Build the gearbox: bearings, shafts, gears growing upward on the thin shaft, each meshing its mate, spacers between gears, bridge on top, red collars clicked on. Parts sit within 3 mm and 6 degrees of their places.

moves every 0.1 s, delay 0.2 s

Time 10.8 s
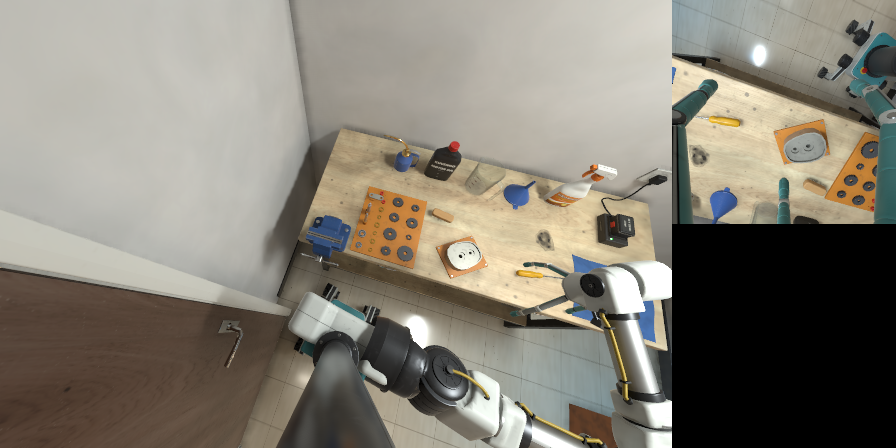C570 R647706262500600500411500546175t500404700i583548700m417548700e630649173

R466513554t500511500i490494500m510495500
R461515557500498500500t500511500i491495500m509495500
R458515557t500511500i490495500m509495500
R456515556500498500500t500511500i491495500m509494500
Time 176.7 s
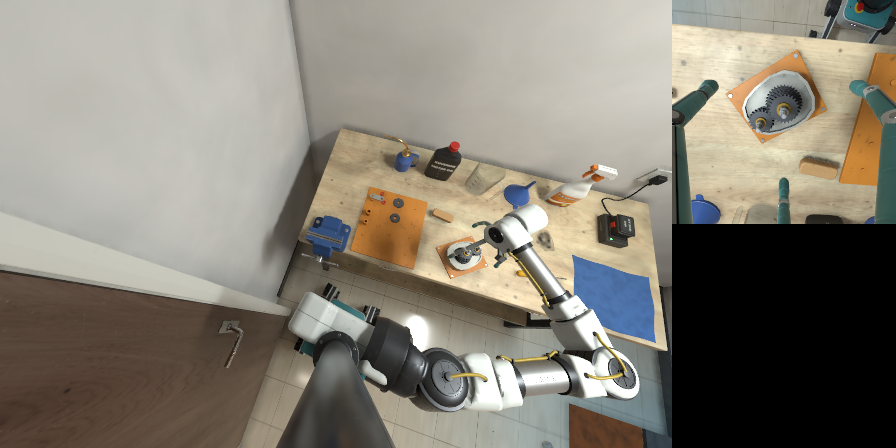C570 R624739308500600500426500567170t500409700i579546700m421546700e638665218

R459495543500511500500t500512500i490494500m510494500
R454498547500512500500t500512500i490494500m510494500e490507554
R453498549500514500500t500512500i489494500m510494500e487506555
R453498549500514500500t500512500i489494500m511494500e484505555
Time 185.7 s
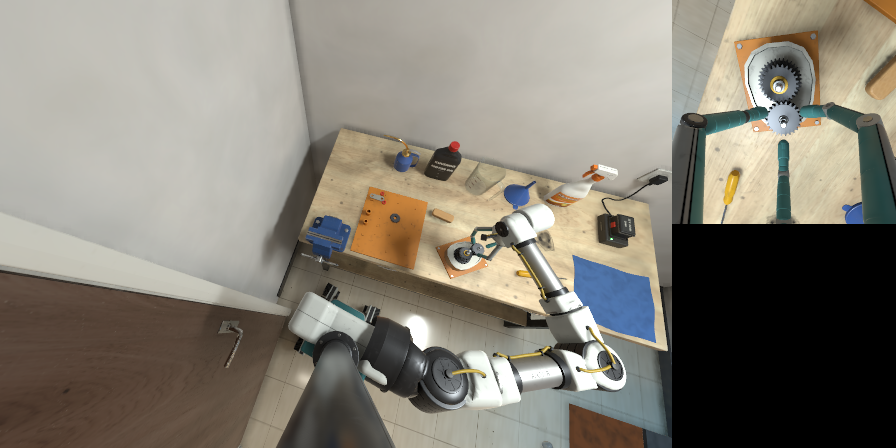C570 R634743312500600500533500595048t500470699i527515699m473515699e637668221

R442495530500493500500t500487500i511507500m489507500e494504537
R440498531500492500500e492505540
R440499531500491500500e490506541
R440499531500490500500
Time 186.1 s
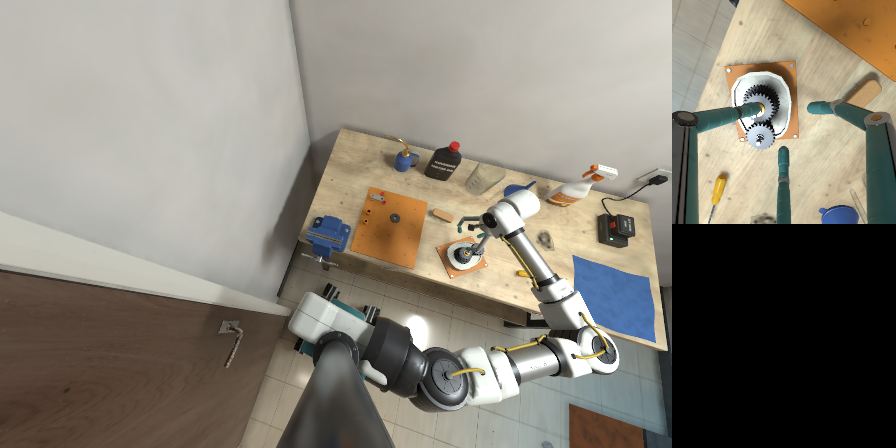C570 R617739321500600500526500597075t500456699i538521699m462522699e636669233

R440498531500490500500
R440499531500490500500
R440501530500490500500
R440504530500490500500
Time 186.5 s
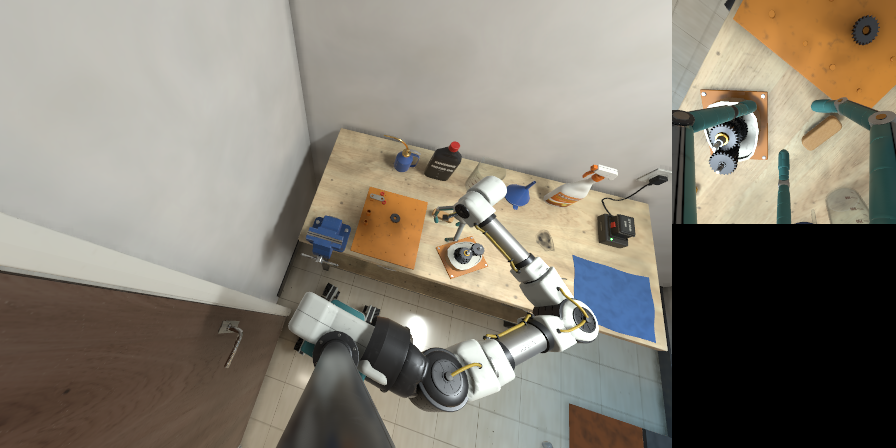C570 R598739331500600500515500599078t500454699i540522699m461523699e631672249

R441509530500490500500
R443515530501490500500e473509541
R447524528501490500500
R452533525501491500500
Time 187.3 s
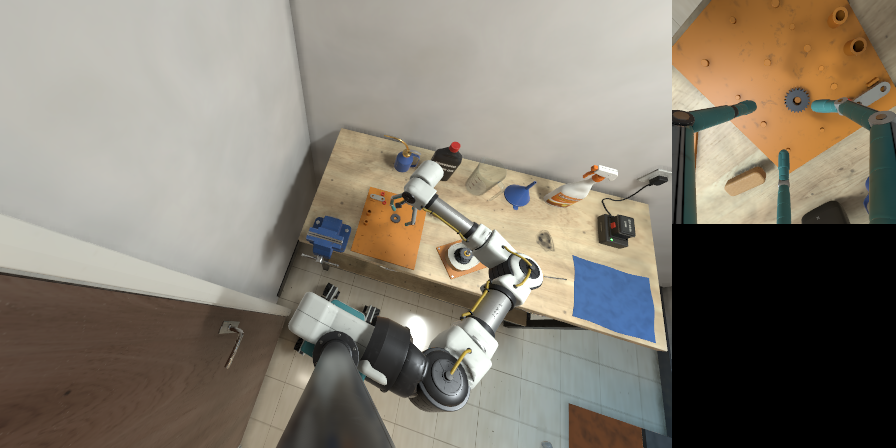C570 R563753349500600499493501600078t500454699i540522699m461523699e613682274

R497520500501498500500
hold
hold
hold
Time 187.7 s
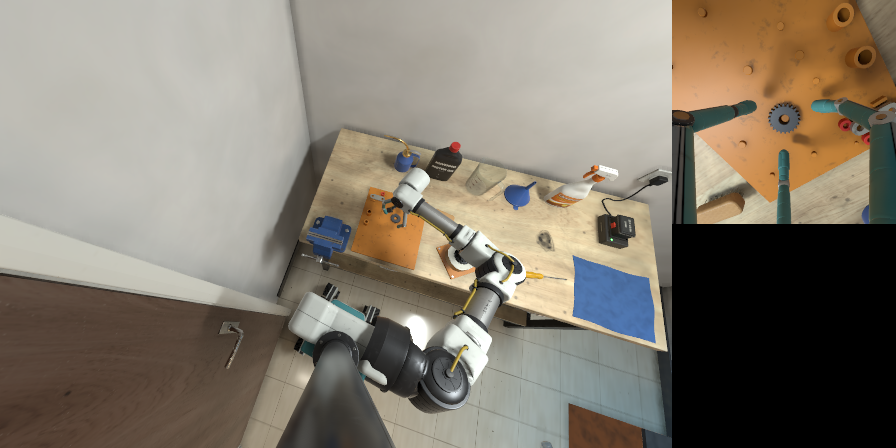C570 R560764351500600500488500599078t500454699i540522699m461523699e610686274

hold
R500506500t500505500i496498500m504498500
R502512500
R502514500t500505500i496498500m504498500
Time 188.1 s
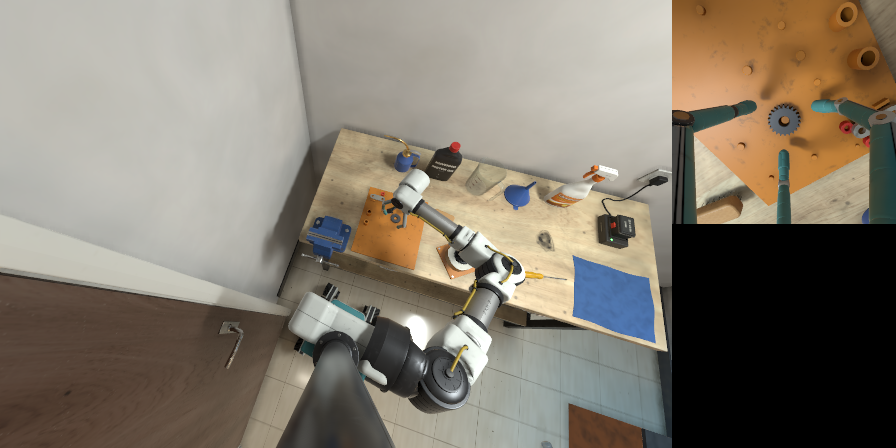C570 R560765351500600500488500599077t500455699i539522699m461522699e610687274

R500509500t500505500i496498500m504498500
Rt500505500i496498500m504498500
R498501499t500505500i496498500m504497500
Rt500505500i496498500m504497500
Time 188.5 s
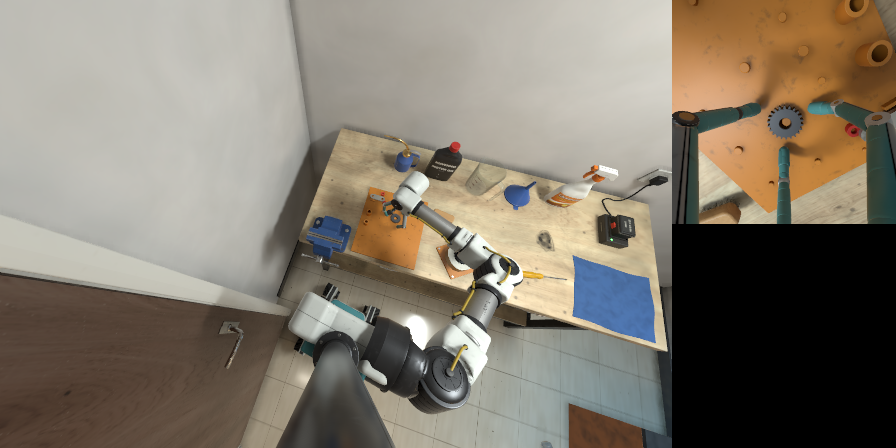C570 R561769351500600500488500599064t500463699i534519699m466520699e610688274

Rt500505500i496498500m504497500
Rt500505500i496498500m504498500
Rt500505500i496498500m504498500
Rt500505500i496498500m504498500
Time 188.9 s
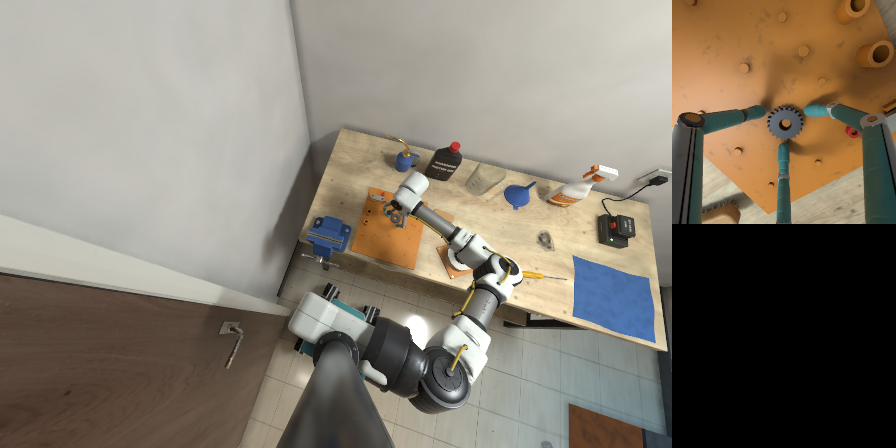C570 R561769351500600500488500599053t500469699i529517699m471517699e610688274

Rt500505500i496498500m504498500
Rt500505500i496498500m504498500
Rt500501500i496498500m504498500
Rt500502499i498498499m503498499
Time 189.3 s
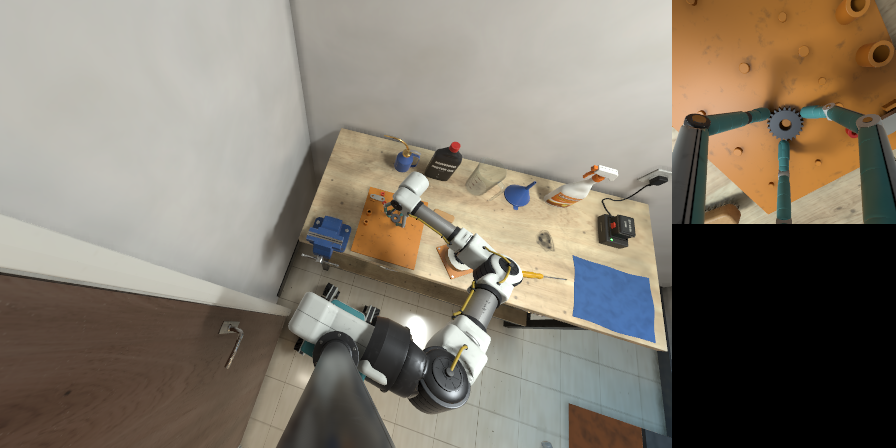C570 R561769351500600500488500599044t500474700i526515699m474515700e610688274

Rt500507498i491495498m510494498
R499498499t500513496i484491495m516491495
R499496499t500514496i482490495m518490495
R499495500
R499493500
R499489500i482491495
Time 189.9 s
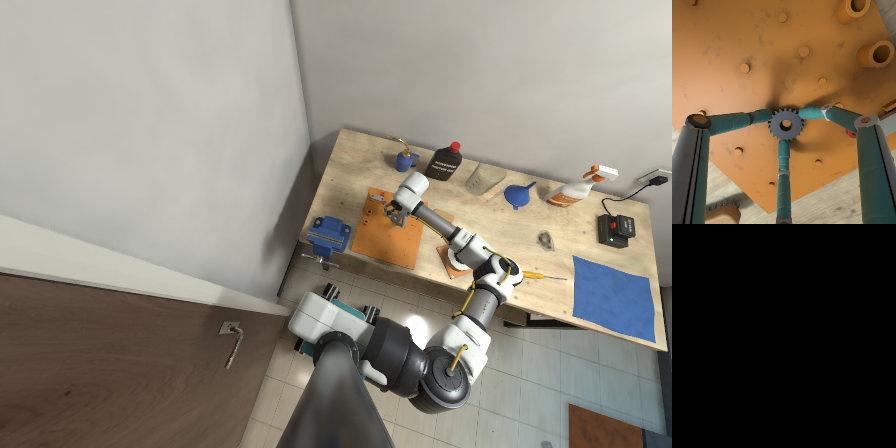C570 R561768351500600500488500599040t500477698i524514699m476514699e610688274

R499482499
R501470498500499500500e508482501
R504457496500496500500e512476499
R513447490500492500500
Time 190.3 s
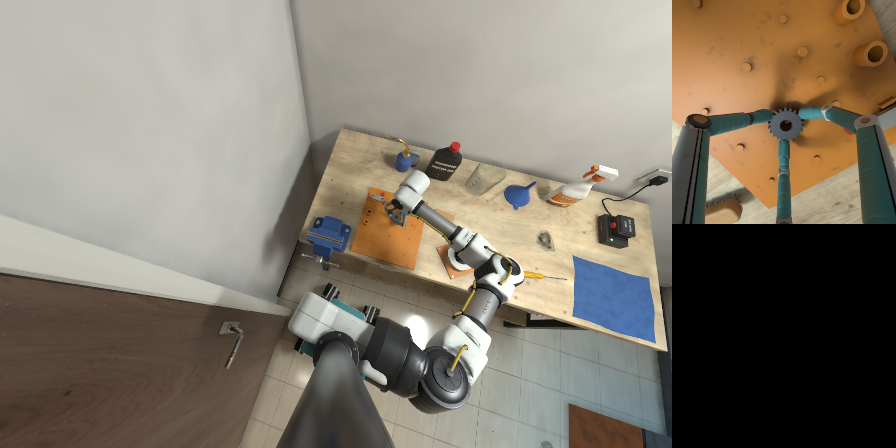C570 R561765351500600500488500599040t500477698i524514699m476514699e611686274

R522445483500489500500
R533452475500486500500
R541460470500485500500
R547471465499483499500
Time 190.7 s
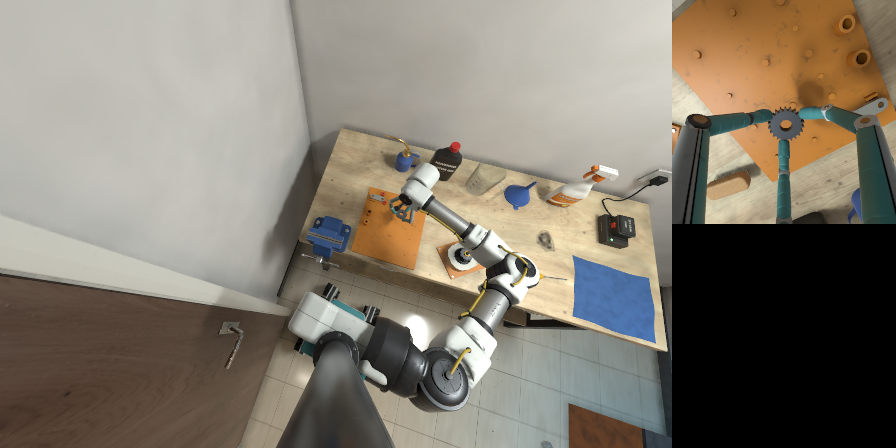C571 R566748347500600500479500598040t500477698i524514699m476514699e619677269

R550479463499483500500
R551488462499482500500
R552493462500482500500e526487447
R553496461500482499500
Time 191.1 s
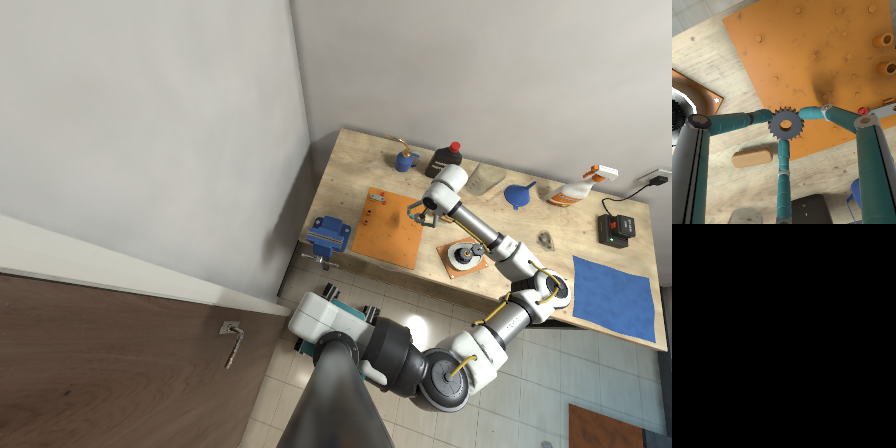C570 R583739336500600500460500592040t500477698i524514699m476514699e629671254

R553497461500482499500
R553498461499483500500
R553499461499484500500
R552500462499485500500
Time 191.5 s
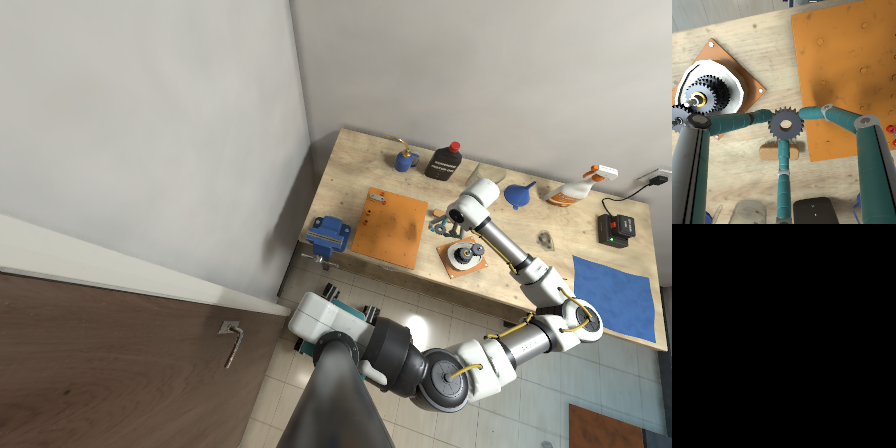C570 R601738323500600501442499581040t500477698i524514699m476514699e636668236

R549501464500487499500
R539504470500490499500
R528508478500494499500
R514507488
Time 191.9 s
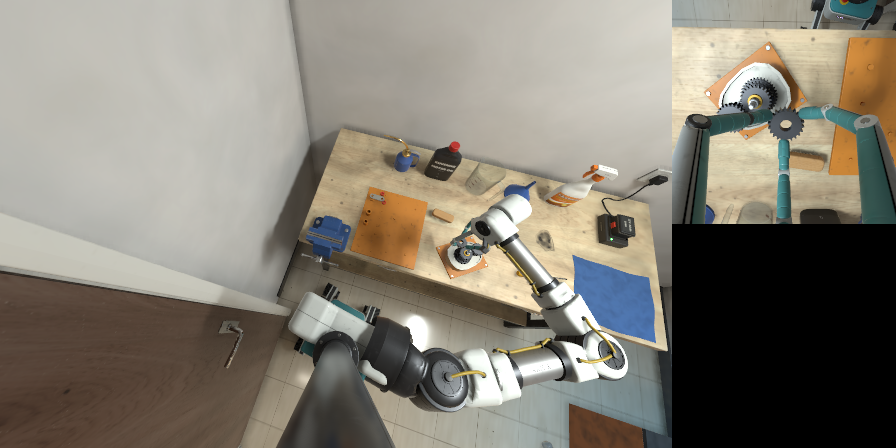C570 R619738311500600500429500570040t500477698i524514699m476514699e638665220

hold
Rt500511497m518490494
R498499500
hold
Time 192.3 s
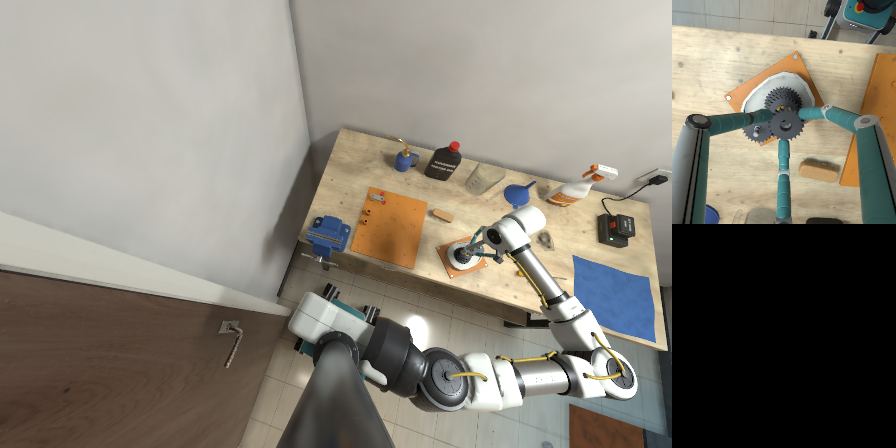C570 R624741307500600500426500567040t500477698i524514699m476514699e638666216

hold
R501503499500503501500
R502507498501507501500
R502511498501508501500
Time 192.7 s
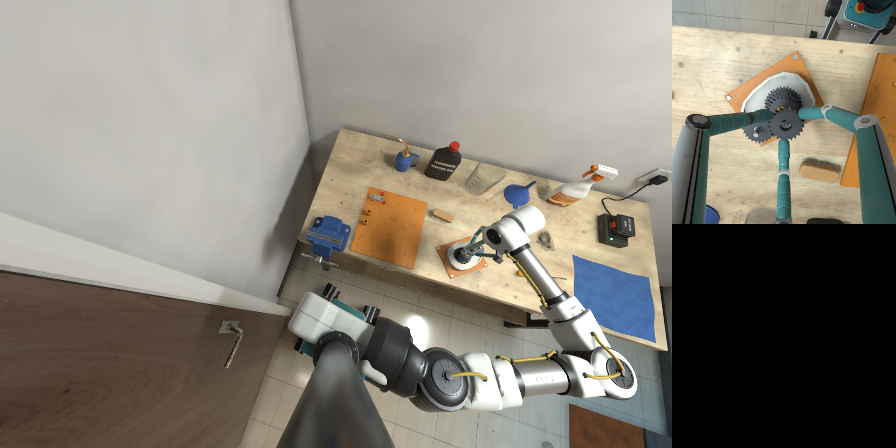C570 R624741307500600500426500568040t500477698i524514699m476514699e638666217

R500512498501507501500
R499513499
R499513499e500500498
R499512500e500501499
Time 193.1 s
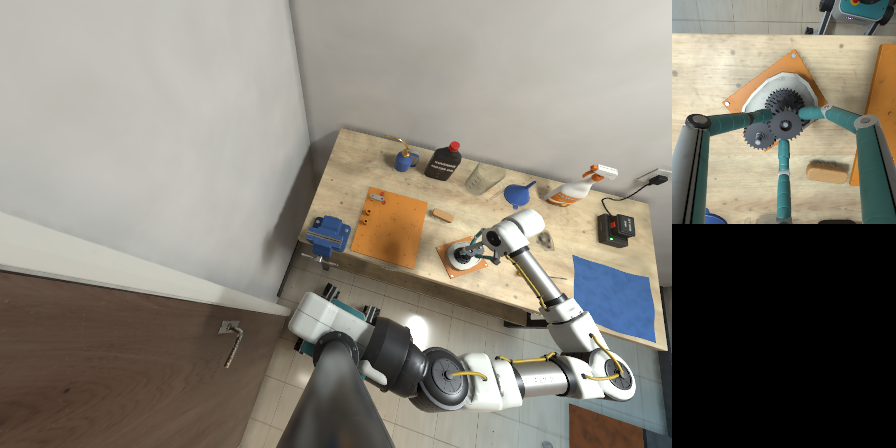C570 R625746307499600501432498574040t500477698i524514699m476514699e638667215

R498510500t500511498i482492494
R498506500
hold
hold
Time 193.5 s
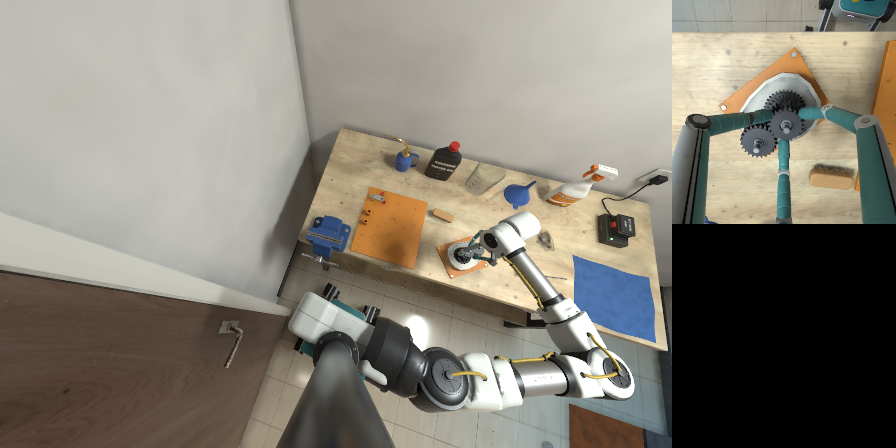C570 R625750307498600501433498574040t500476699i524514699m476513699e638667216

hold
Rt500506499i491496498m510495498
R498497500t500500499i500500501m501500500
R498490501t500499500i501500500m499500500
R497481502t500498500i501501500m499501500
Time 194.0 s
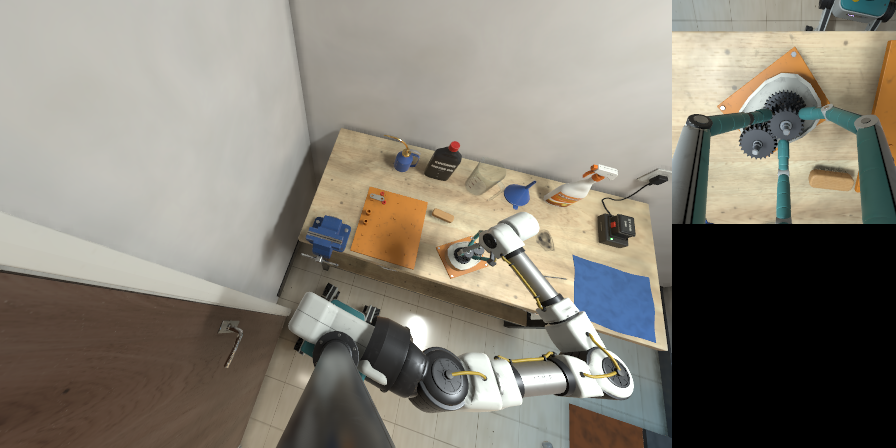C570 R625750307499600501433498574041t500476699i524515699m475514700e638667216

R497471502499500499500t500498500i501501499m499501499
R497466501499500498500t500496500i503502500m497502500
R497473500t500493500i505502500m496502500
Rt500494500i503501500
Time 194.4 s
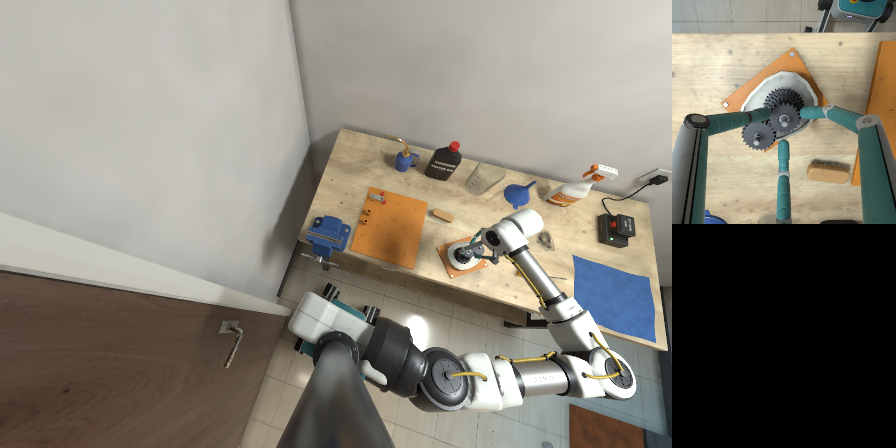C570 R625742308499600501433499574046t500473699i526516699m473515699e638665216

R499495499m499501500
hold
hold
hold
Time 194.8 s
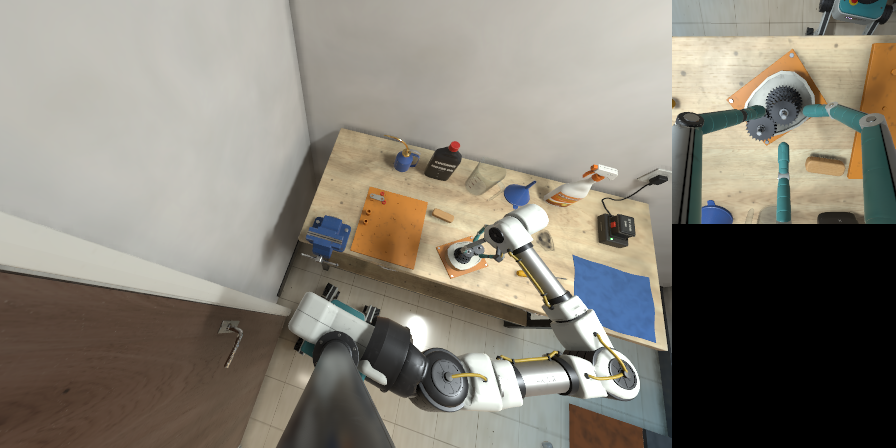C570 R625739307500600500433500574054t500467699i529517699m471517699e638664217

Rt500496501i503502501m497502501
Rt500481504i516509504m484509504
Rt500461504i535520504m465520504
Rt500448500i545526500m455526500
Rt500458496i537521496m463522496
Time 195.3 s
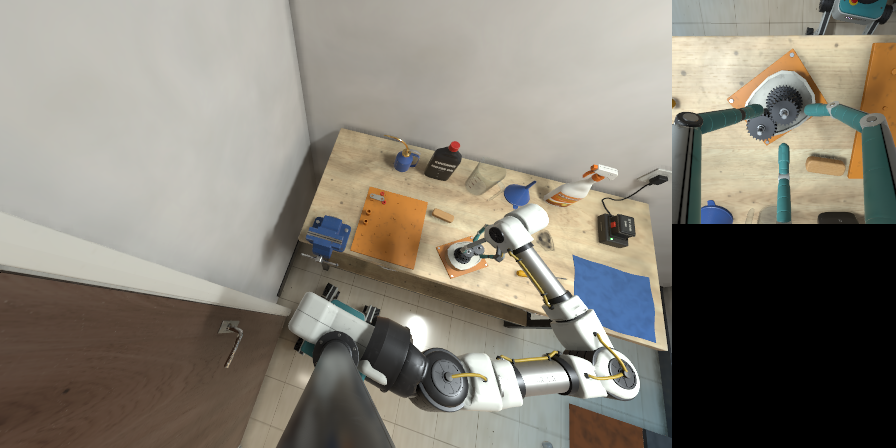C570 R625739308500600500433500574078t500454702i539523702m461523703e638664217

hold
hold
Rm498501499
hold
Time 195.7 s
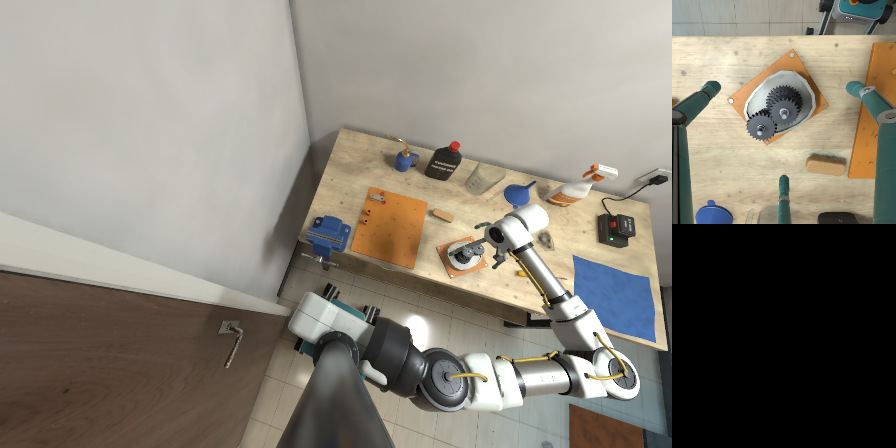C570 R625739308500600500433500574175t500404700i582547700m418548700e638664217

R492497505500501500500t500506500i495497500m504497500
R481494514500504500500t500512500i490495500m509494500
R468493526500508500500t500512500i490494500m510494500
R456495536500511500500t500512500i490495500m509495500e495505542
R450497542500514500500t500512500i490494500m509495500e492506550
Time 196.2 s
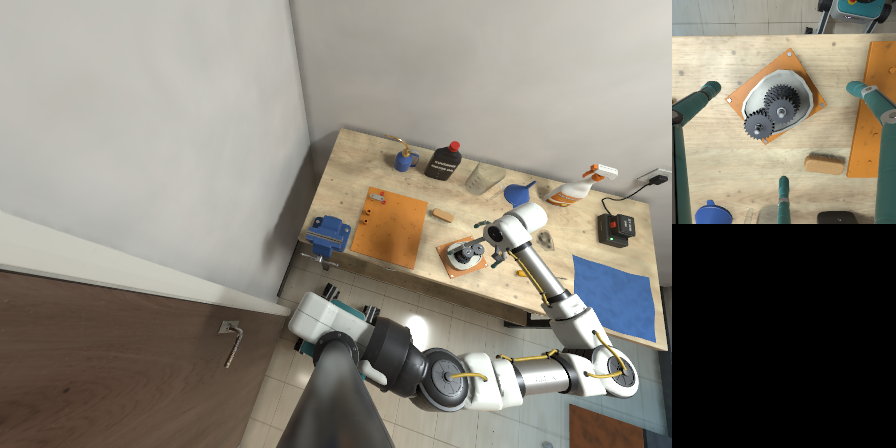C570 R621738310500600500434500575161t500413700i575543700m424544700e638665222

R446498545500515500500t500512500i490494500m509495500
R445498545500517500500t500512500i491494500m509495500
R445499544500517500500t500512500i490494500m509495500
R446499544500518500500t500512500i490494500m509495500
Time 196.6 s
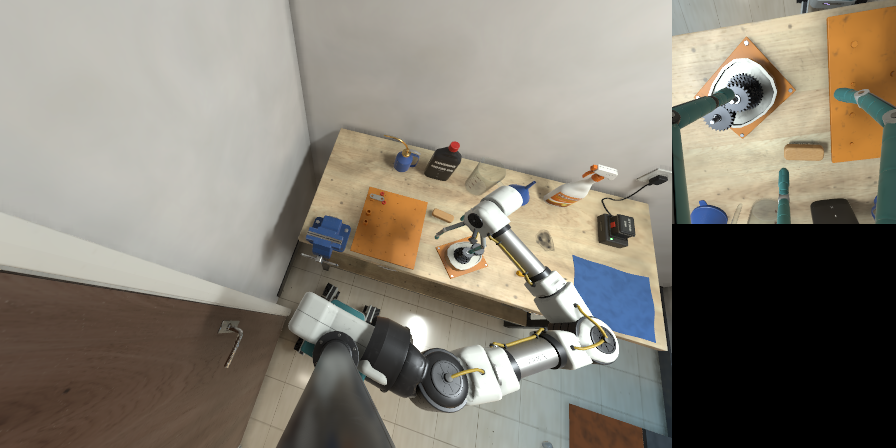C570 R605737324500600500447500585132t500429700i563536700m435537700e634668240

R446499544500519500500t500512500i490495500m509495500
R446499544501520500500t500512500i490494500m509495500e472504554
R446499545501520500500t500512500i490494500m510494500
R446499545501520500500t500512498i490494500m510494500
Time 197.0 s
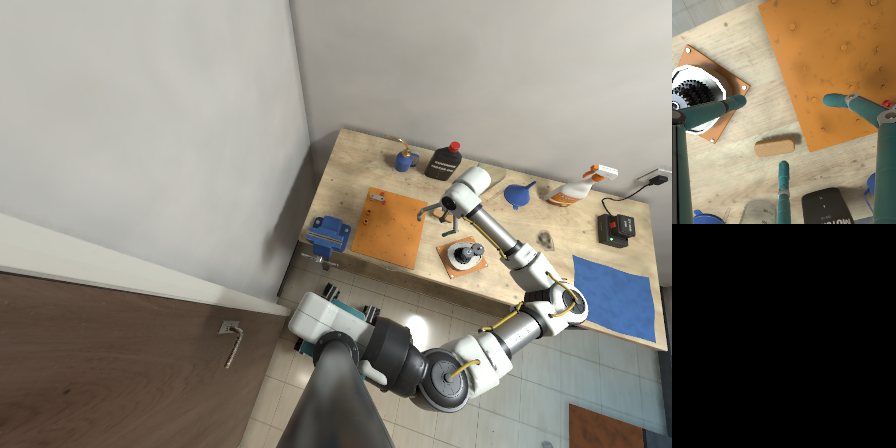C570 R587737339500600499467501594104t500445700i550529700m447531700e626671260

R446499545501520500500t500512487i490494495m510494500
R446501544501520500500t500512477i490494485m510494495
R446505544501519500500t500511472i490494475m510494485
R448513542500519500500t500504487i492495474m510494476
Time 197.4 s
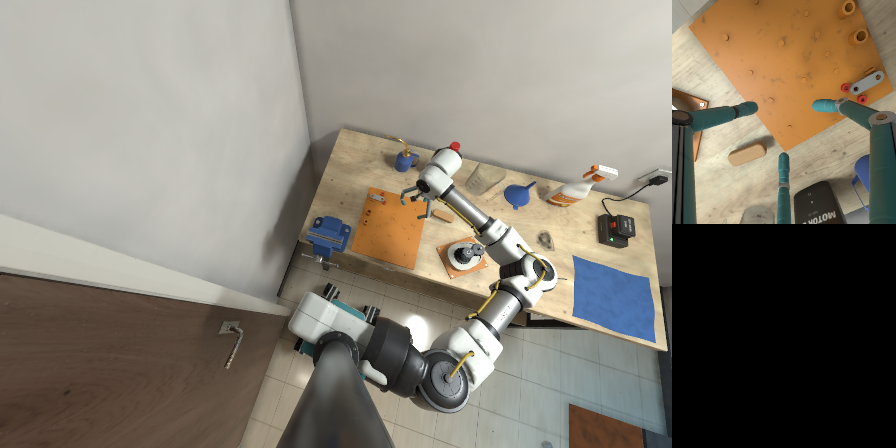C570 R570738354500600499490500600072t500462691i536521697m459523700e613672277

R450522541500518499500t500503491i497499487m509495474e451509537
R455533537501518499500t500501497i498500493m503499487e452513532
R460543532501517499500t500501499i500500499m499501501e453519525
R469552524501515500500t500503498i495497496m502499503e460524516
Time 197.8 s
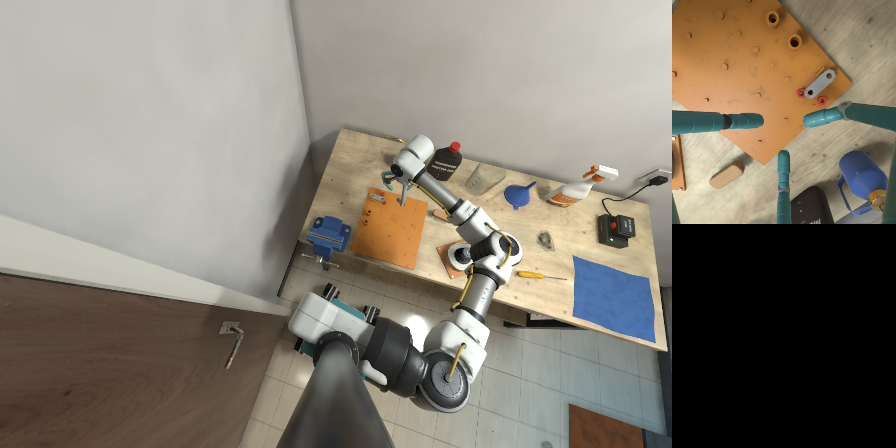C570 R553743368500600499513501599048t500470669i527515670m474515672e596675291

R478558517501514500500t500500499i500500499m502499495
R486554510501511500500t500502499i498499500m503498497
R492545505501508500500t500498500i502501500m499500495
R496529502
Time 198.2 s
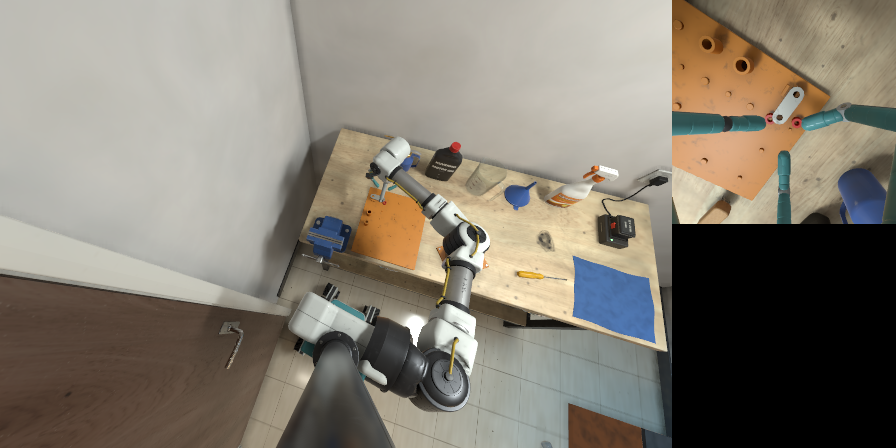C571 R543761377500600499531501595044t500471667i524514667m475515670e584683295

R499515500
hold
hold
hold
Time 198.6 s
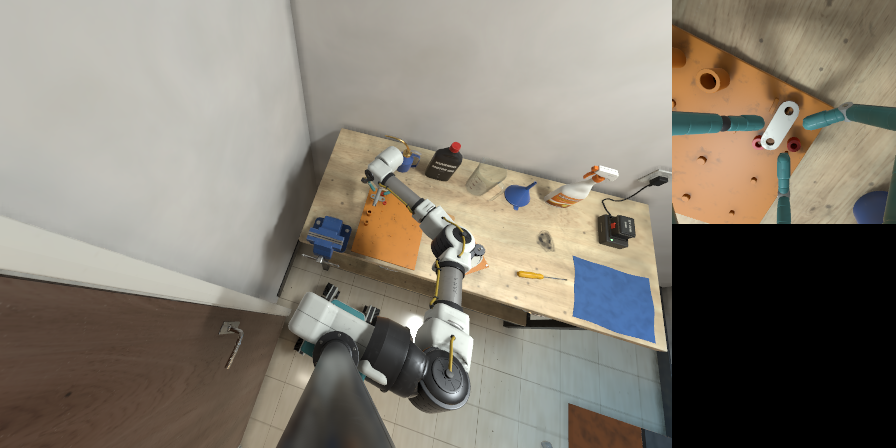C571 R542771378500600499535501593047t500470667i525515667m474515668e581687295

R499506499t500502500i498499500m503499500
R500512499501499500500t500505500i496498500m504498500
R500512499m504498500
Rt500505500i496498500m504497500
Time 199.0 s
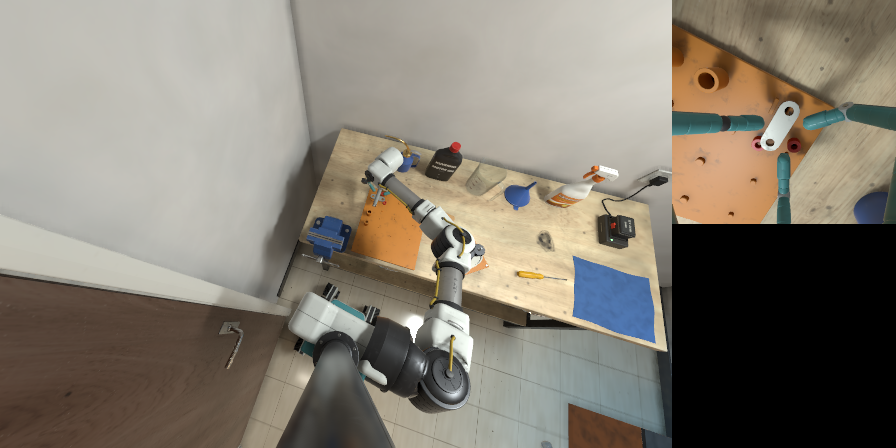C571 R542772378500600499535501594044t500471667i525514667m475514668e581688295

Rt500505500i496498500m504497500
Ri496497500m504497500
Rt500500501i496497500m504498500
Rt500499500i496497500m505497500
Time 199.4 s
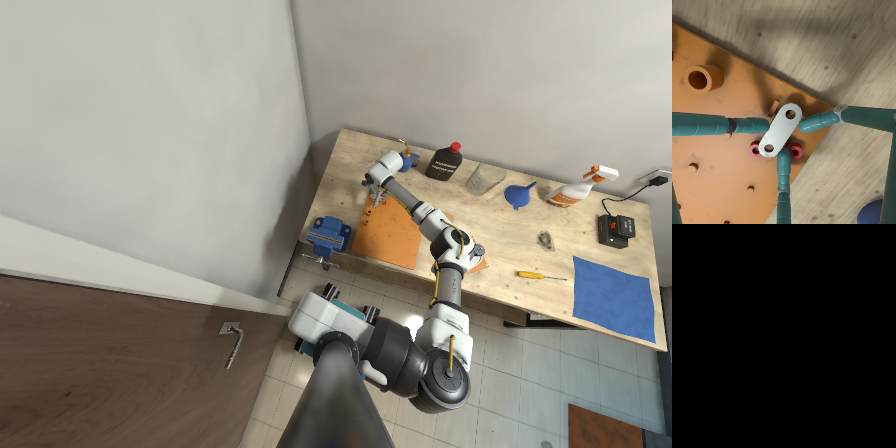C571 R543775378500600500535500594032t500478667i519512667m480511668e581689294

Ri496497500
Ri496497500m504497500
Ri496497500m504497500
Ri496497500m501499500
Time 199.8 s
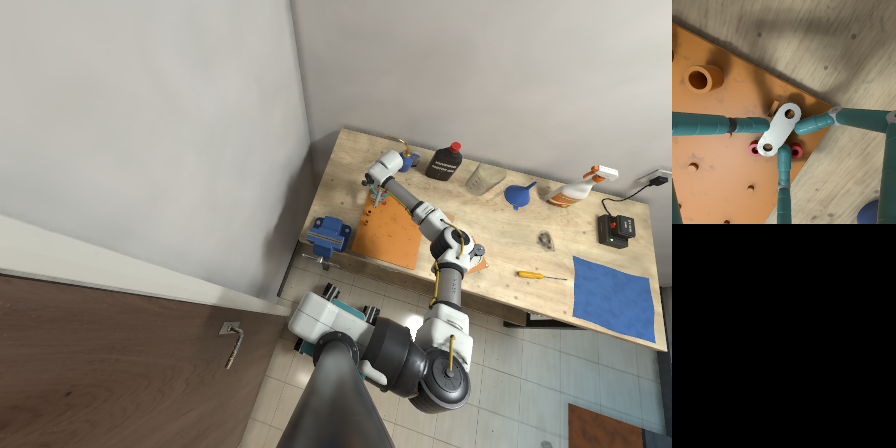C571 R543774378500600500535500594027t500476668i516510668m485509668e581689294

Ri496497500
Rt500501500i496496500
R498498500i496496499
R498497500i495496499
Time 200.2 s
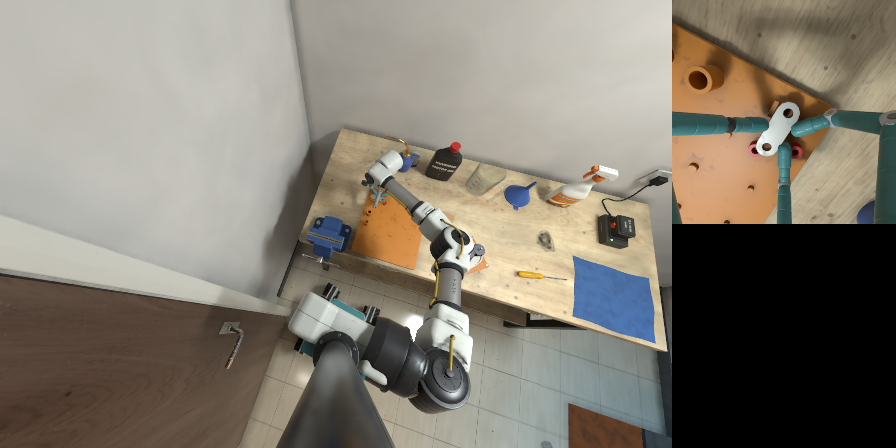C571 R543774378500600500535500594024t500475668i511508668m486508668e581689294

R498495500i495496499
R499494499t500505497i497496497m504497497
R499489499t500507496i496496495m507496496
R500483499t500508496i495496495m508496496
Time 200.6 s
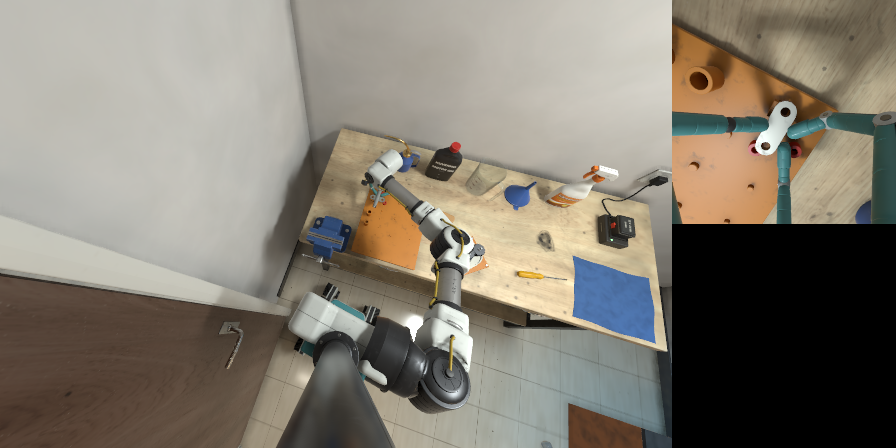C571 R542773378500600500535500594019t500476668i507505668m487507667e581689294

R502468498499499500500m506497498e509483503
R505456495499497500500t500508496i495494497m504497498
R513446489498495499500t500509497i494492497m503498499
R521445481498493500500t500509496i494492496m503498498
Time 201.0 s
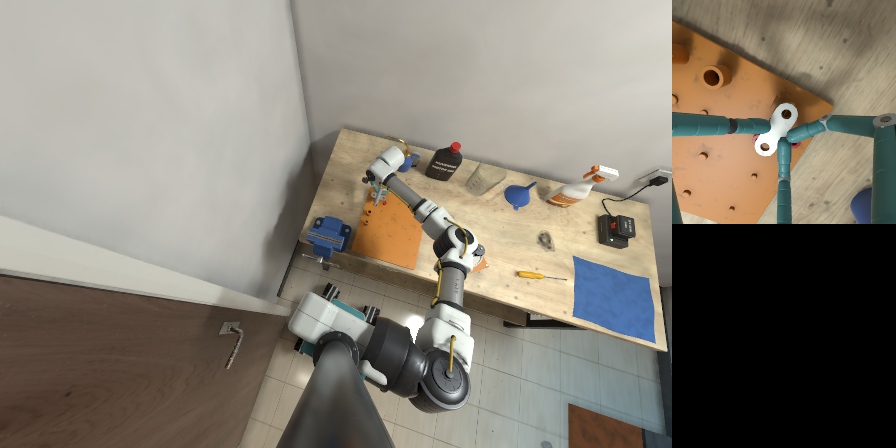C571 R544764377500600500534500594012t500478667i505507665m495503664e584684295

R532451473497491500500t500510496i494491496m504498498
R540460467496490500500t500510495i494490495m504498498e543481477
R546472463496489500500t500511495i493489495m504499499e544484473
R549480461496489500500
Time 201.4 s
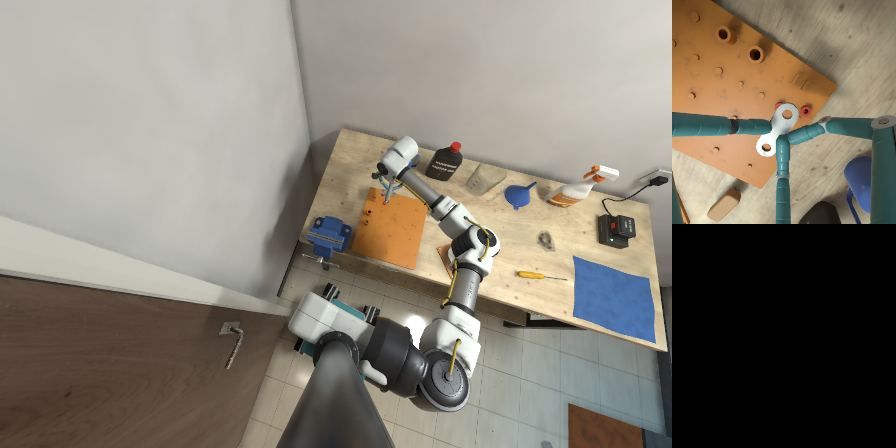C571 R553748369500600497524502597009t500479667i502509665m497500662e597677290

R550488460496489500500
R551493459496489500500
R551497459495488500500
R551499458495488500500
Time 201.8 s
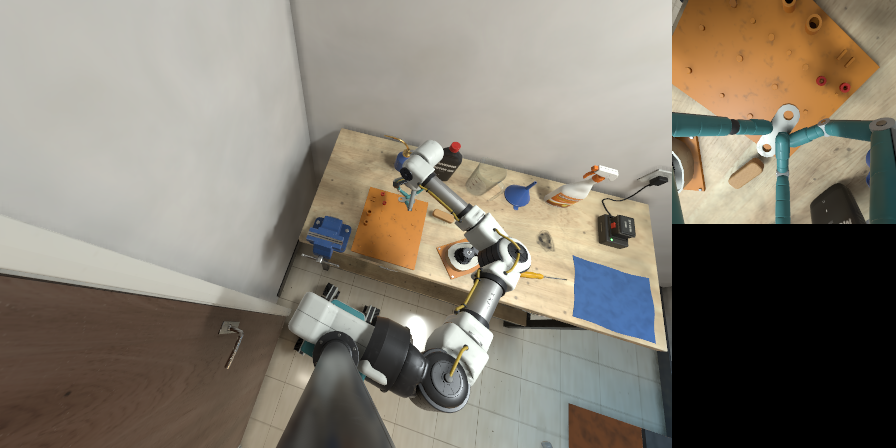C570 R570743356501600494511506599008t500480666i500509665m499499661e611674279

R551499458495487500500e532494460
R551499458496488500500e530493459
R551498458496488500500e528492458
R551499458496488500500e525493458
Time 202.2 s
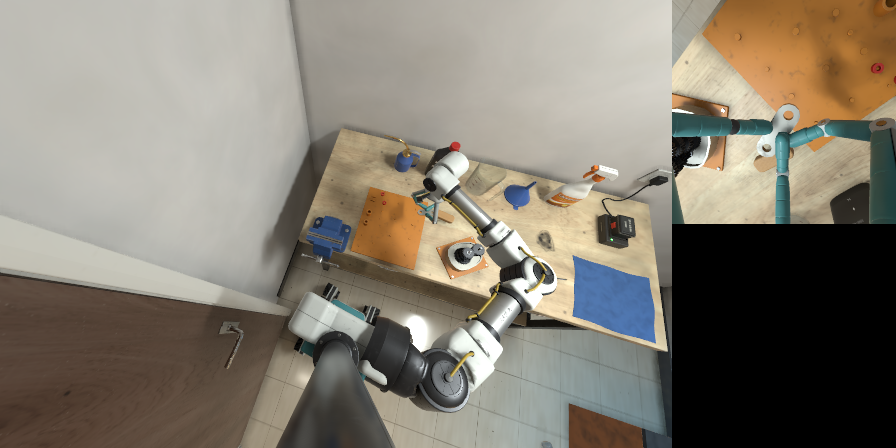C570 R588743342502599489497511599008t500480666i500509665m499499661e622672265

R551499459496488499500
R551499459496489499500
R551499459497490499500
R551499458497490500500
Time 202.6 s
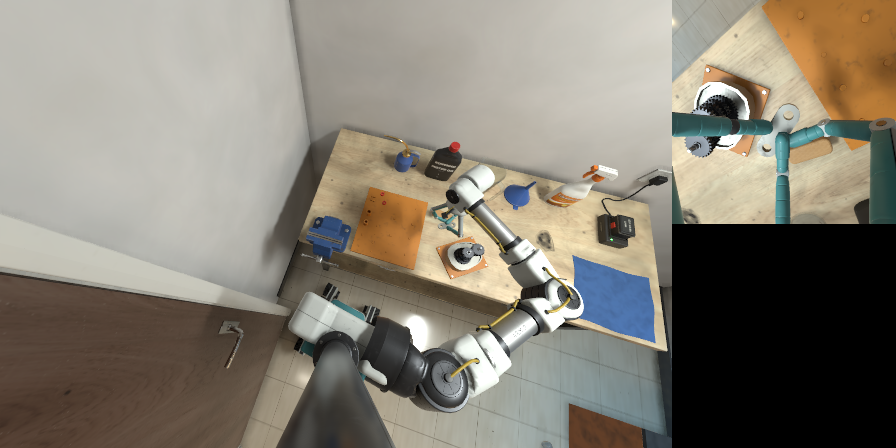C570 R606743328504599485483515597008t500480666i500509665m499499661e630670251

R551500458497491500500
R548502461497492500500
R535509471
R521515482499497499500
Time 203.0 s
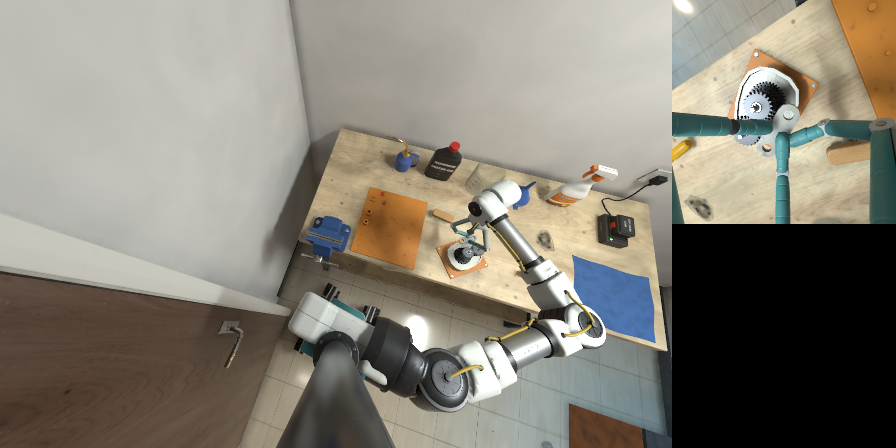C570 R624744314505598483472518594008t500480666i500509665m499499661e635669236

R507514492499499499500
hold
R499501500
hold
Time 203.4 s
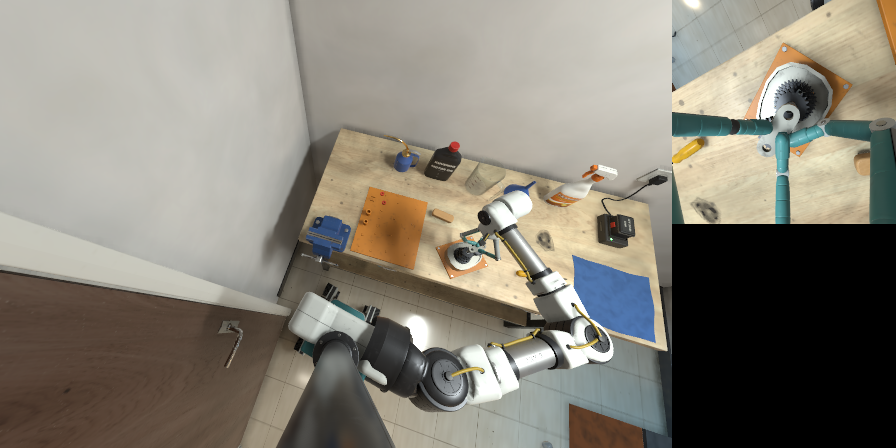C570 R629748310506598482470519594008t500480666i500509665m499499661e636670232

hold
R498501499505499501500e503496488
R498505499509497502500
R499507498510497503500
R499508498507498502500
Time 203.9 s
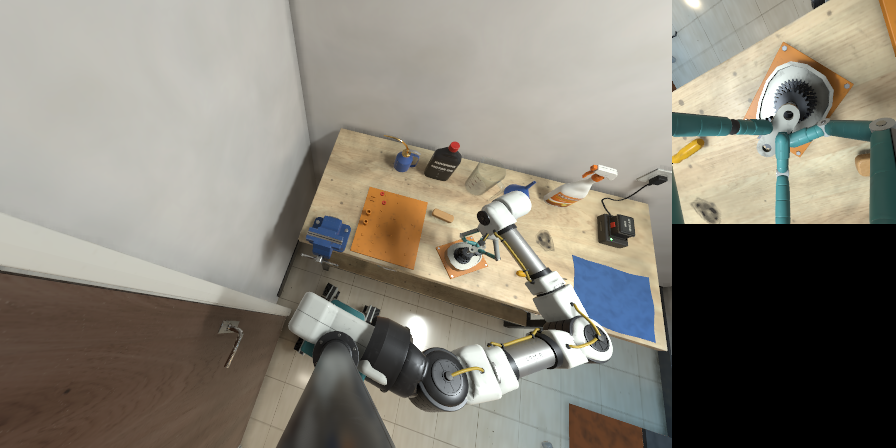C570 R629749310506599484470517594008t500480666i500509665m499499661e637669229

R499509499504499501500
R498510500
R498510500
R498508500
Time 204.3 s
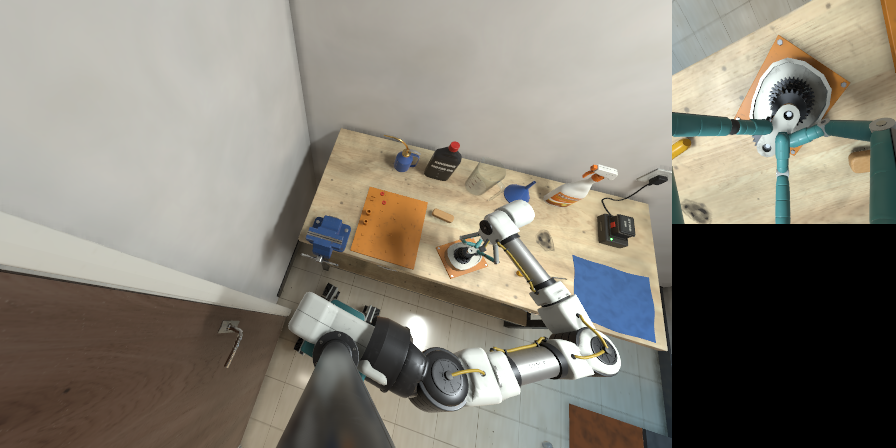C570 R629752310504600492467509594008t500480666i500509665m499499661e637670225

R499505499
hold
R498501499
hold
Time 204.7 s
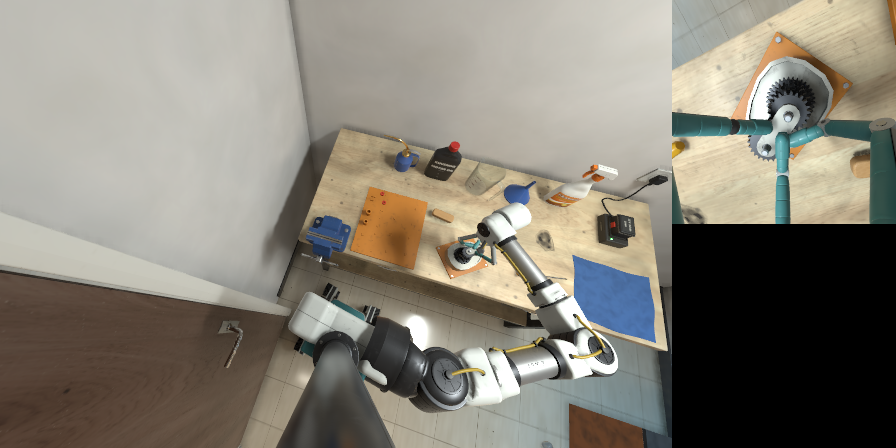C570 R629754311504600493467508594008t500480666i500510665m499499661e637671225

hold
R499500499t500508496i496493496m499502501
R499498499t500503498i506499499m491507504
R499490499t500496501i517505502m482512506
R496481501t500493502i520507503m480513506
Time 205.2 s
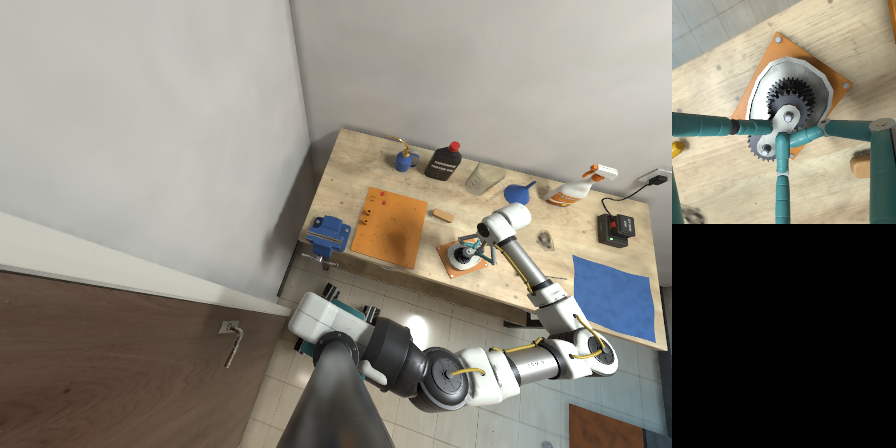C570 R629754311504600493467508594008t500480666i500510665m499499661e637671225

R485475510500502500500t500492502i519503503m486508503
R470476521500504500500t500497501i510500501
R457483532501506500500i504498500
R449491538501509500500
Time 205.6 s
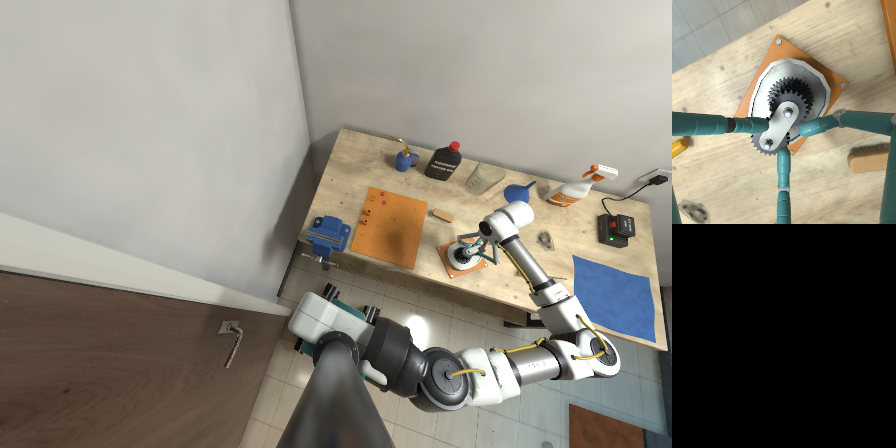C570 R627749312503600493468508594039t500473668i522514668m478512668e637669228

R446496539501511500500e488507544
R445498540501512500500e485507546
R445499540502513500500e483506546
R445499540502514500500
